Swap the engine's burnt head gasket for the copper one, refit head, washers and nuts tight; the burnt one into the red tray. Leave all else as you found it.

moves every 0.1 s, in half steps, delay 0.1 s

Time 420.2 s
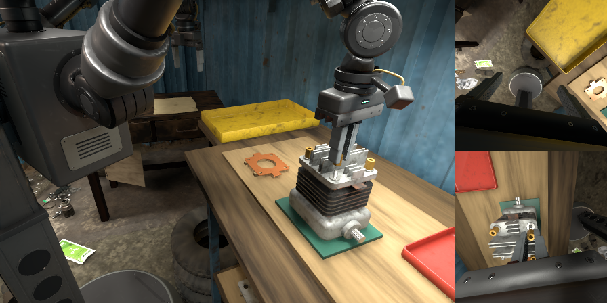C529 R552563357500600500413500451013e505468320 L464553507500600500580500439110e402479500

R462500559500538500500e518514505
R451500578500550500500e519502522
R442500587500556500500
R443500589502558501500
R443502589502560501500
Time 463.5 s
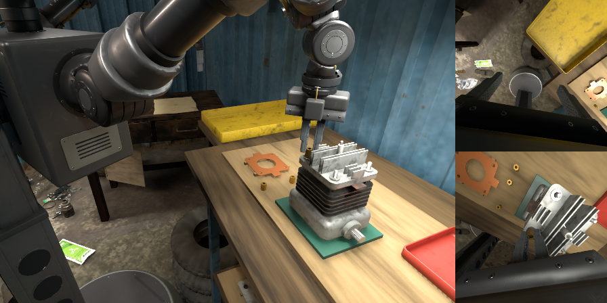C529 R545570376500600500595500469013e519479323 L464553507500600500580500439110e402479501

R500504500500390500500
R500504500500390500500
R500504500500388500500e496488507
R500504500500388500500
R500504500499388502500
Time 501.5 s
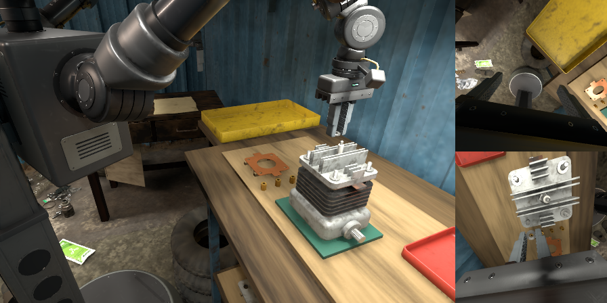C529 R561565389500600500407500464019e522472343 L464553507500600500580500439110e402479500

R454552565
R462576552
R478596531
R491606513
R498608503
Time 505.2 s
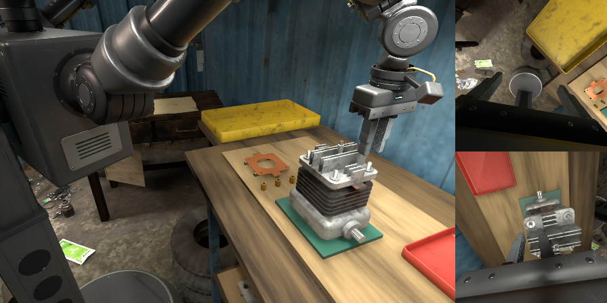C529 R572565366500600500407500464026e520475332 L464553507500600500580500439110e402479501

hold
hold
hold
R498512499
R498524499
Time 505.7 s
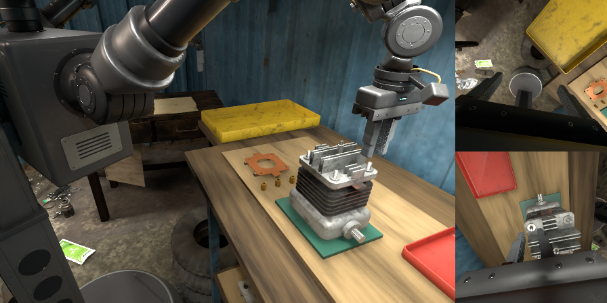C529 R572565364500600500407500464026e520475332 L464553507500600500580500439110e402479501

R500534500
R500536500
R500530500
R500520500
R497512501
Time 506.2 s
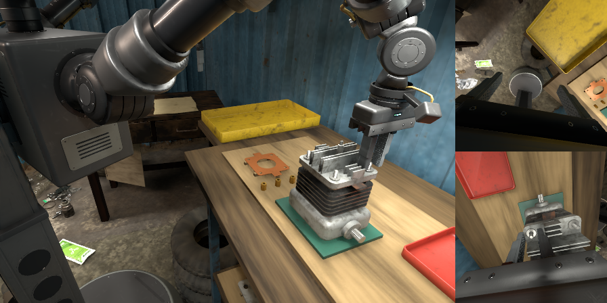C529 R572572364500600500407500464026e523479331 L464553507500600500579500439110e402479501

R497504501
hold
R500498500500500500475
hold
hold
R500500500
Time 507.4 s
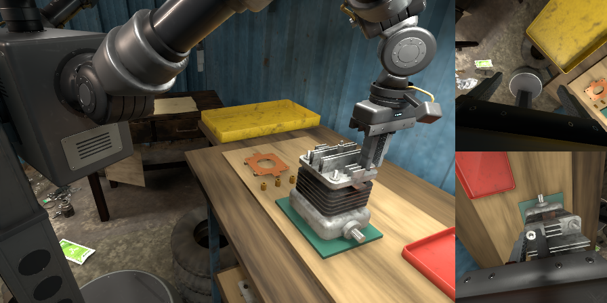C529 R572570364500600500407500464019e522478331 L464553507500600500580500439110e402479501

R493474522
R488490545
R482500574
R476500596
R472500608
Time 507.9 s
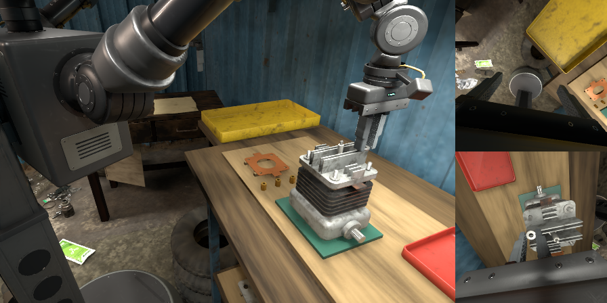C529 R570565373500600500407500464019e522475336 L464553507500600500580500439110e402479501

R471500609502500501500
R470508607
R473524602
R480556575
R489586547
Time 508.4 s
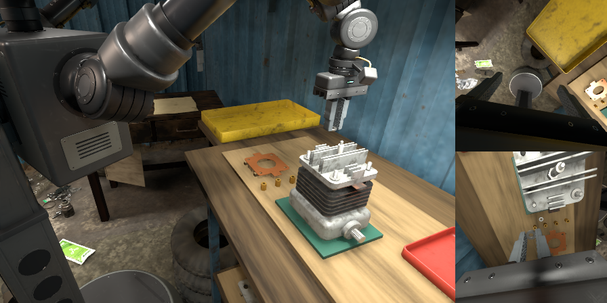C529 R563567400500600499407500464019e525473354 L464553507500600500580500439110e402479501

R495604518
R500610504
R499614497
R501610498
R501598498
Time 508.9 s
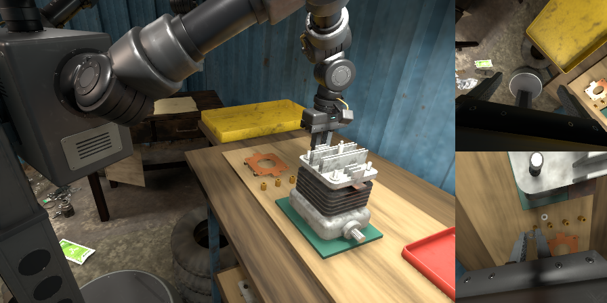C529 R562593406499600500407499464019e535486362 L464553507500600500579500439110e402479501

R501584498
R499560497e519544507
R498536499501500498510
R500516500500500500507
R500506500500500500500
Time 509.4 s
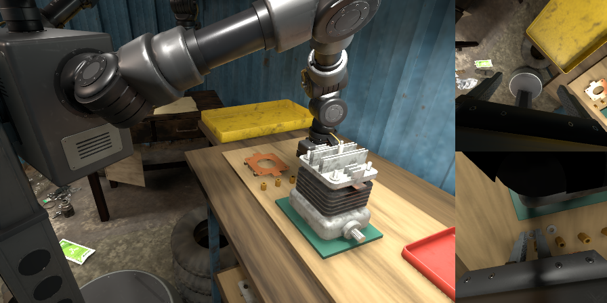C529 R562612406500600500407500464019e541498365 L464553507500600500580500439110e402479501

R500500500
hold
hold
hold
R500480500
R500458500
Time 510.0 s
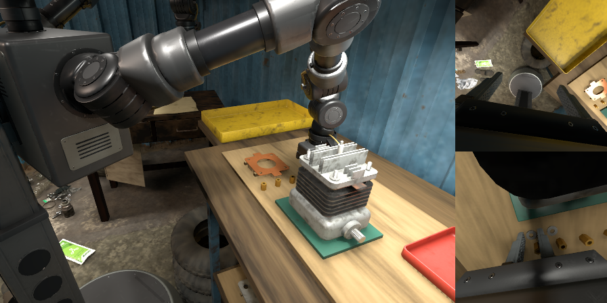C529 R562612406500600500407500464026e541499366 L464553507500600500580500439110e402479501

R499428502
R498408499
R497398501
R498394499
R498396496
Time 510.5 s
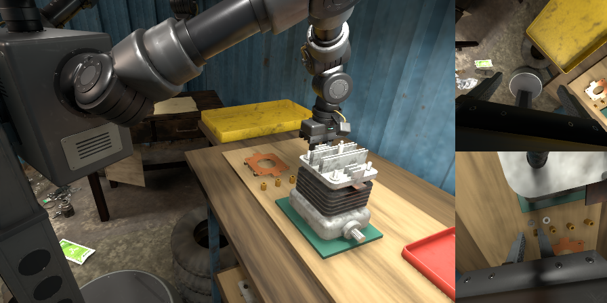C529 R562594406500600500407500464026e536487361 L464553507500600500580500439110e402479501

R495398490
R483406470
R473420450
R461442430e464476418
R454468416
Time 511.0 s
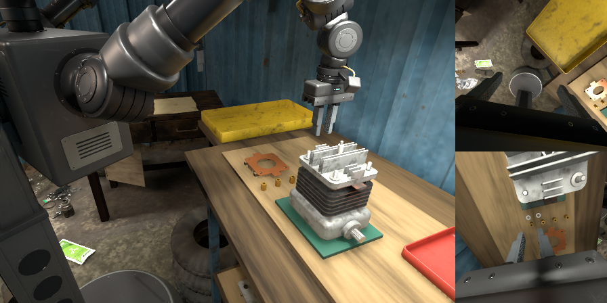C529 R559569400500600500407500464026e525474351 L464553507500600500580500439110e402479501

R451488409
R452498412
R460500429
R470502450
R484502473
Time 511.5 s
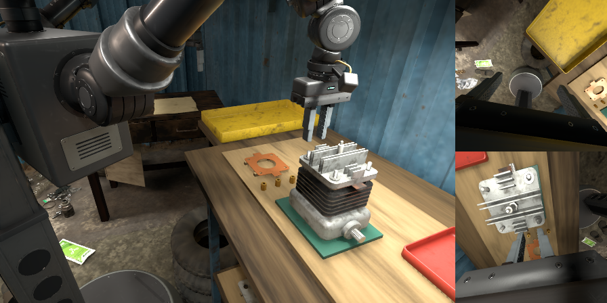C529 R547564380500600501407501464026e517474328 L464553507500600500579500439110e402479500

R494502491
hold
hold
hold
hold
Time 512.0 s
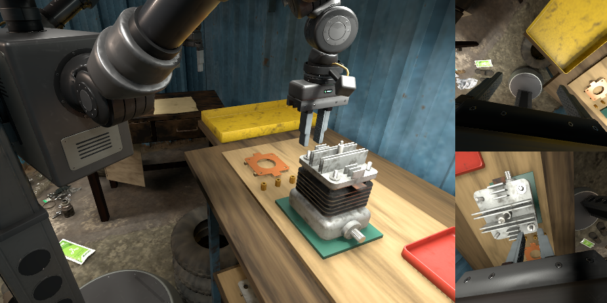C529 R545565376500600500407500464026e515475324 L464553507500600500580500439110e402479501

hold
R498498499
hold
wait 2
R500512500
R500524500
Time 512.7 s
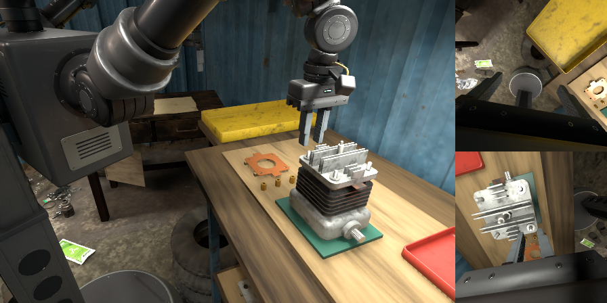C529 R545564376500600500407500464026e515475324 L464553507500600500580500439110e402479500

R501534498
R500536500
R500530500
R500522500
hold
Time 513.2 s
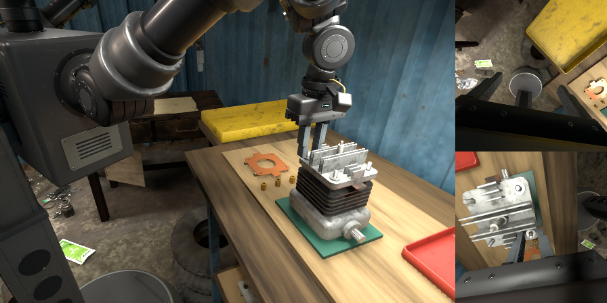C529 R545572376500600500407500464026e519479324 L464553507500600500580500439110e402479500

R497504501
hold
R500500500500500500475
hold
hold
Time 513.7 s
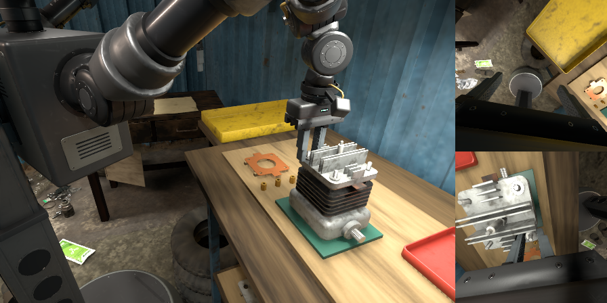C529 R545574376500600500407500464025e520480324 L464553507500600500580500439110e402479500

hold
hold
hold
R500482500
R500464500
R497454501
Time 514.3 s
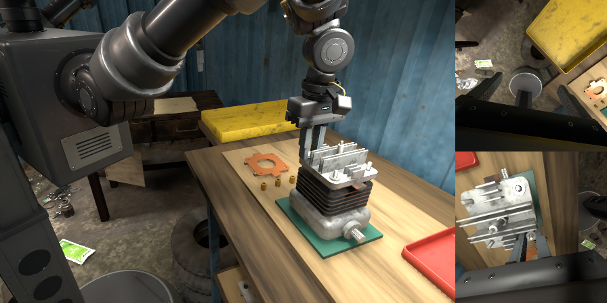C529 R545572376500600500407500464019e519479324 L464553507500600500580500439110e402479500

R498456503
R496472521
R494492543
R491512570
R491528589
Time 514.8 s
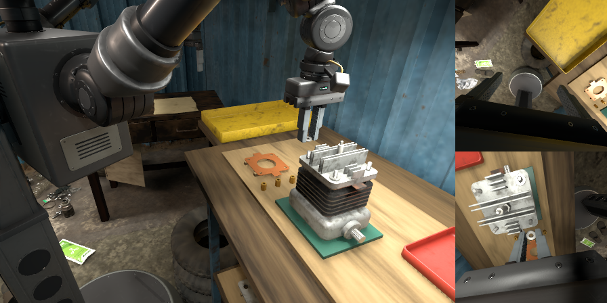C529 R544565382500600500407500464019e517474328 L464553507500600500580500439110e402479500

R491554582
R491578566
R495596537
R499604516
R498608503
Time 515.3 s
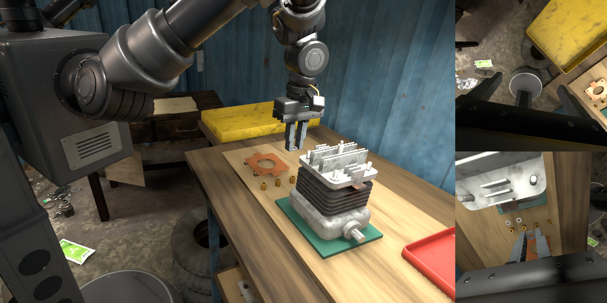C529 R542582398500600499407499464019e527478347 L464553507500600500580500439110e401479501

R498608499
R498602499
R500592500
R500568500
R501542498501500498510
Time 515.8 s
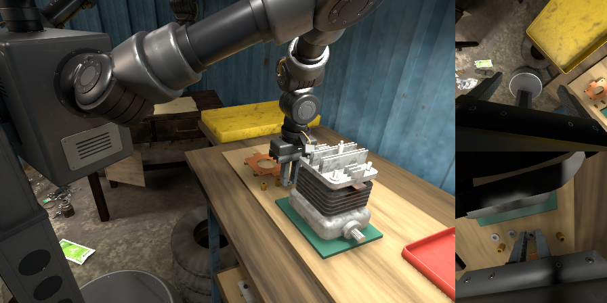C529 R542608398500600499407499464019e538493355 L464553507500600500580500439110e401479501

R498518499501500498507
R498506499
hold
hold
hold
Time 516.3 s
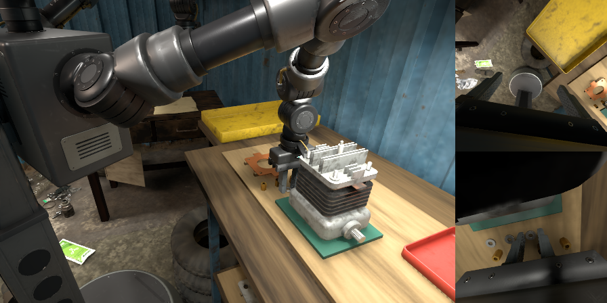C529 R542612398500600500407500464026e540497357 L464553507500600500580500439110e402479500

hold
hold
R498480499
R498458499
R500430500
R499410502
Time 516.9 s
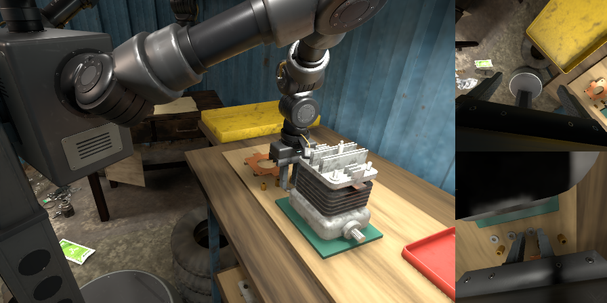C529 R542607398500600500407500464026e539494355 L464553507500600500580500439110e402479500

R499398502
R498396499
R500396496
R502398489
R504404472
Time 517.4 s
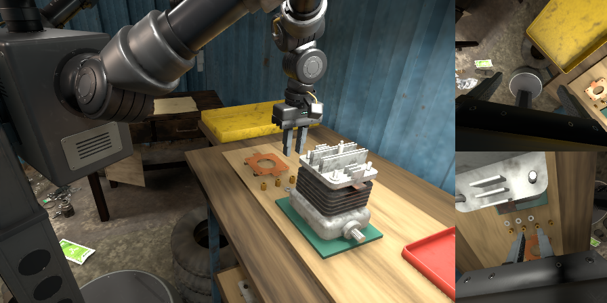C529 R542581398500600500407501464026e529479347 L464553507500600500580500439110e402479500

R507418452
R510442428
R513466409
R517488399
R522498398
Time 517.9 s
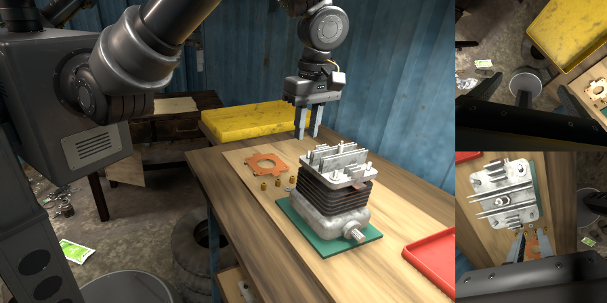C529 R544564381500600501407501464026e517473330 L464553507500600500580500439110e402479501

R527502401
R530500408
R528500426
R524502447
R516502472
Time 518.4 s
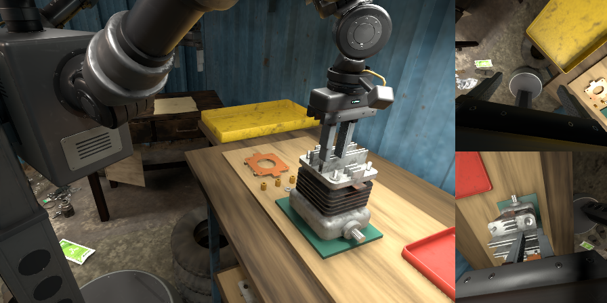C529 R551564359500600501407500464026e511478314 L464553507500600500580500439110e402479501

hold
hold
hold
hold
R500512500
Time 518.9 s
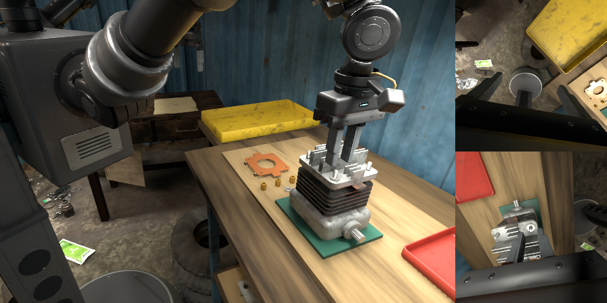C529 R552564357500600500407500464026e510478313 L464553507500600500580500439110e402479501

R500524500
R500534500
R500534500
R500530500
R500522500
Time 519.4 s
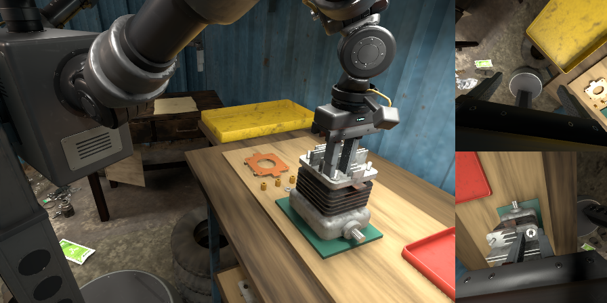C529 R552571356500600500407500464026e513481312 L464553507500600500579500439110e402479500

R499512502
hold
hold
R500498500500500500475
hold
hold
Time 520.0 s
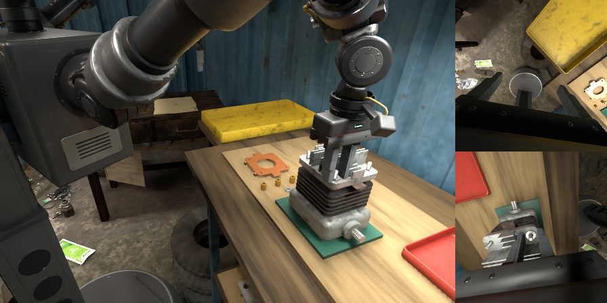C529 R552574357500600500407500464026e514483312 L464553507500600500580500439110e402479500

hold
hold
hold
R498482499
R498464499
R499454502
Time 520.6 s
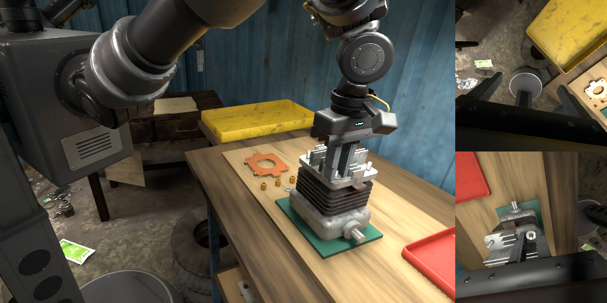C529 R553571356500600500407500464019e513483312 L464553507500600500580500439110e402479500

R497458505
R490474520
R480490539
R465500566
R452500586
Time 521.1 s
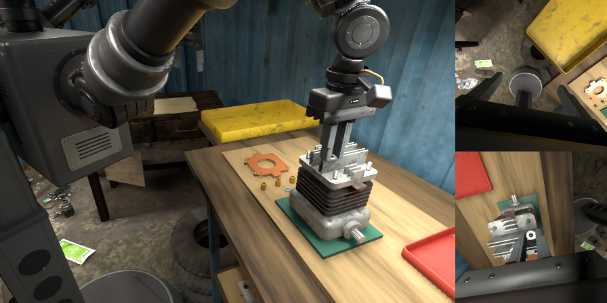C529 R550564362500600500407500464019e511477315 L464553507500600500580500439110e402479500

R445500598
R445500600
R447510599
R451524592
R463554569
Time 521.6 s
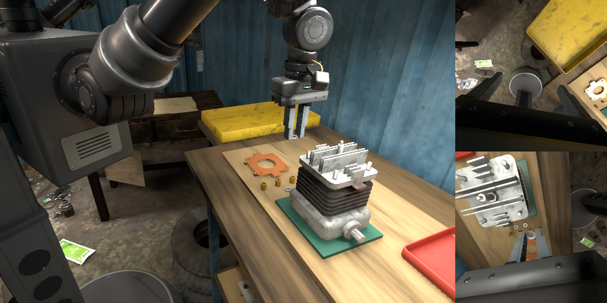C529 R537566387501600499407500464019e517473330 L464553507500600500580500439110e402479500

R478584543
R490606520
R498612503
R499612497
R498610499
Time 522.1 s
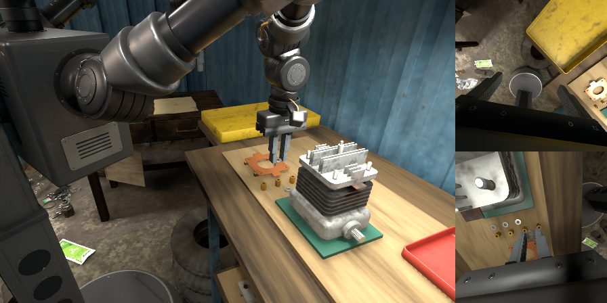C529 R532589395500600499407500463019e529481345 L464553507500600500579500439110e402479500

R500600500
R500586500
R500560500
R501536498502500501510
R498516499502500501507
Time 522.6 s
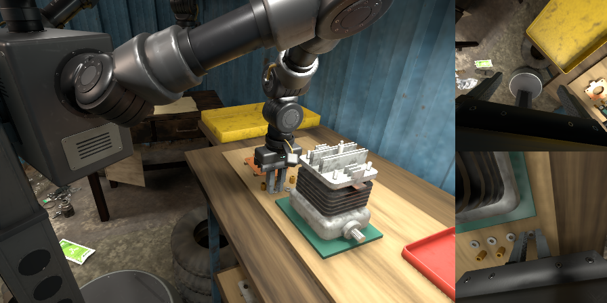C529 R533611395500600500407500464019e539495353 L464553507500600500580500439110e401479501

R498504499
hold
hold
hold
R500478500
R500452500
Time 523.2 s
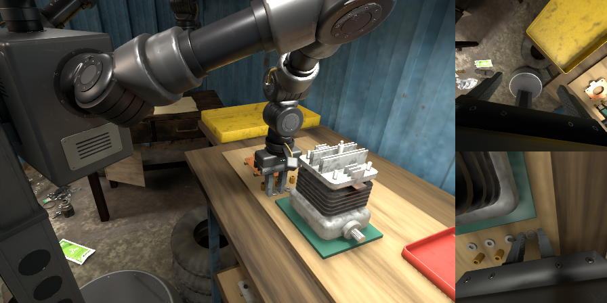C529 R532612395500600500407500464026e540497353 L464553507500600500580500439110e402479500

R500420500500504500500
R498400499498514499508
R497390501498540499500
R500388500500568500515
R503388495500588500500
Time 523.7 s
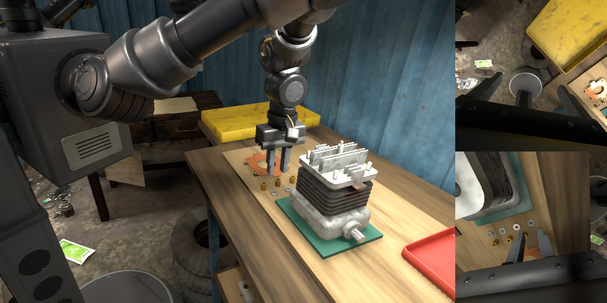C529 R532592395500600500403500475033e532484346 L464553507500600500580500439110e402479500

R510392485499596502504
R524408463499600502500
R538428441499602502500
R551458421497594501500
R560482413498582499500
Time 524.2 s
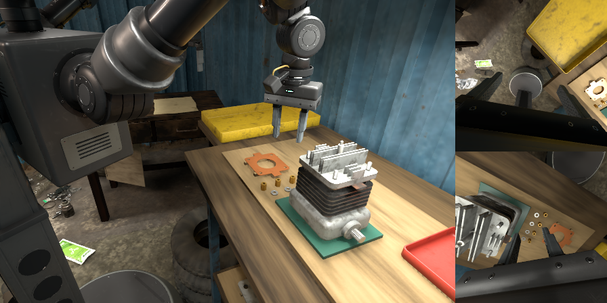C529 R537567388500600501417499556045e519474331 L464553507500600500580500439110e402479501

R572496418498570499500
R579500432498560499500
R573500464498540499500
R559500490498520499500
R534502503
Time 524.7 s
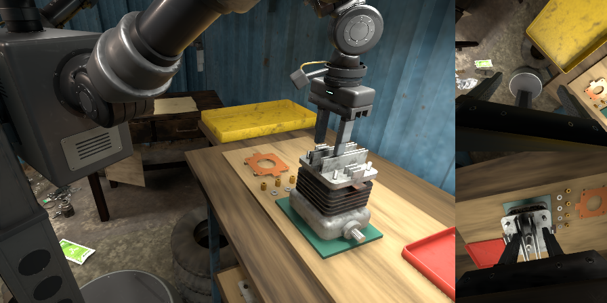C529 R554564370500600501461499592045e517479322 L464553507500600500580500439110e402479501

R515500502498502499500
R503500499
hold
hold
R499512502
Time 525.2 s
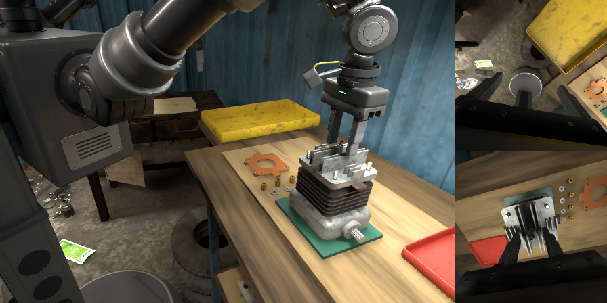C529 R558565370500600500464500593045e519479324 L464553507500600500580500439110e402479500

R499526502
R500534500
R501530498
R501518498
hold
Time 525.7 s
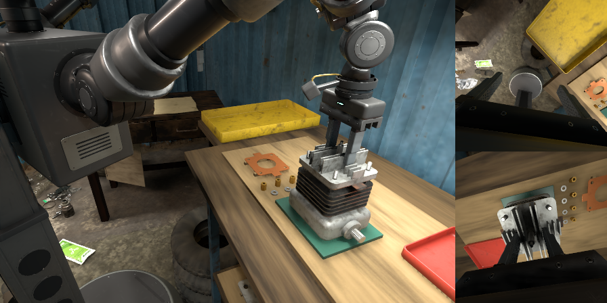C529 R559570370500600500464500593045e521482324 L464553507500600500580500439110e402479500

hold
R497500501500500500460
R498500499500500500460
R500500500500500500460
hold
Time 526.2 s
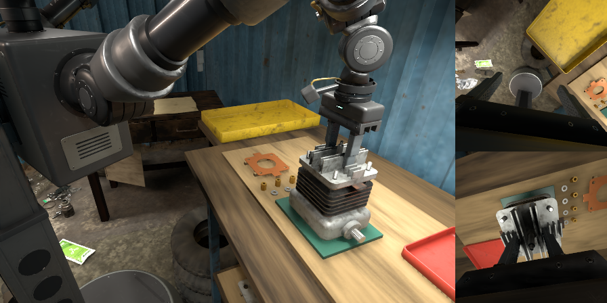C529 R558571370500600500464500593044e522483324 L464553507500600500580500439110e402479500

R500500500500500500490
R500500500500500500490
R500500500500500500490
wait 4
R500486500
R500474500
R500460500
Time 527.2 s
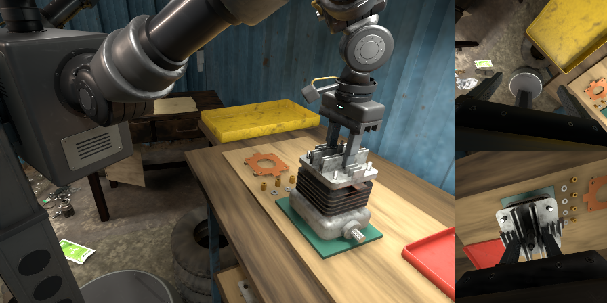C529 R559571370500600500464500593041e521482324 L464553507500600500580500439110e402479500

R498454499
R498452499
R500460496
R504470479
R508484458
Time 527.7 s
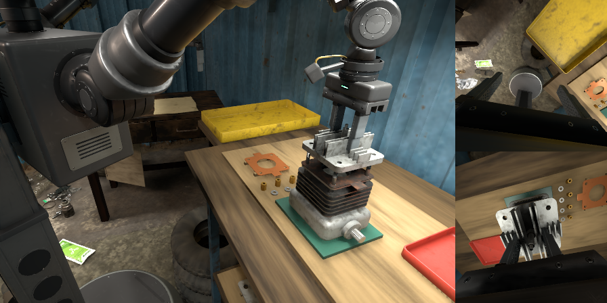C529 R559561369500600500464500593041e518477324 L464553507500600500580500439110e402479500

R513492428e471488472
R517496406e466486469
R518494393e469494463
R519494391e473502464
R521500392e480506468
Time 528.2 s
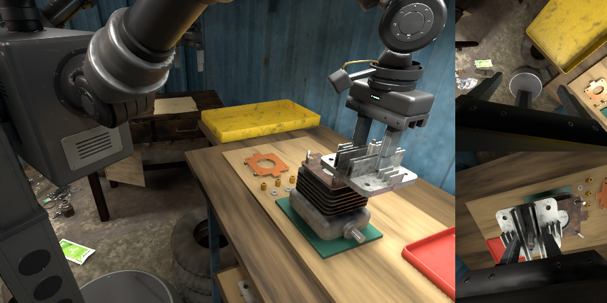C529 R563561348500600500464500593041e511476317 L464553507500600500580500439110e402479501

R521512397e487512473
R516534411e496522473
R511554427e506534473
R508572450e514542474
R506580473e520546480
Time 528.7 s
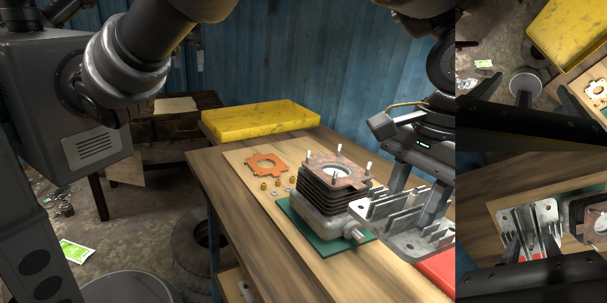C529 R567570325500600500464500593041e509481309 L464553507500600500580500439110e402479501

R501584491e522550483
R498584499e523550486
R496586502e525550490
R496584502
R496574502
